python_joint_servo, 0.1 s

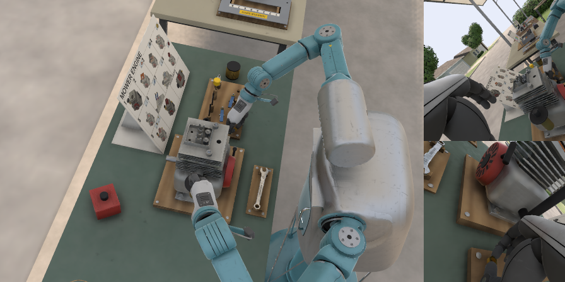R joints 42 89 -52 127 90 -34 -23, 409 -297 782, 3 3 -100, 59 80 4, 2, tips 18 34 106, 18 57 108, 6 44 67. L joints 106 65 -53 105 123 -73 -20, 479 211 1127, 13 -32 -94, -35 87 -34, 82, tips 15 2 125, 21 -96 126, 4 -96 125. Torso joints 186. Base. Camera 459 779 2169, 1 -59 -81, -99 -14 9
right.servo_j([0.738, 1.557, -0.904, 2.214, 1.567, -0.599, -0.406])
right.gripper.move(0.002)
right.move_thumb(0.018, 0.034, 0.106)
right.move_index(0.018, 0.057, 0.108)
right.move_middle(0.006, 0.044, 0.067)
left.servo_j([1.848, 1.132, -0.930, 1.832, 2.147, -1.273, -0.344])
left.gripper.move(0.082)
left.move_thumb(0.015, 0.002, 0.125)
left.move_index(0.021, -0.096, 0.126)
left.move_middle(0.004, -0.096, 0.125)
torso.move(0.186)
base.move(0.000, 0.000, 0.000)

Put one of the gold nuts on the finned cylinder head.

right.servo_j([0.743, 1.563, -0.897, 2.220, 1.577, -0.605, -0.406])
right.gripper.move(0.001)
right.move_thumb(0.018, 0.036, 0.105)
right.move_index(0.019, 0.053, 0.106)
right.move_middle(0.006, 0.044, 0.065)
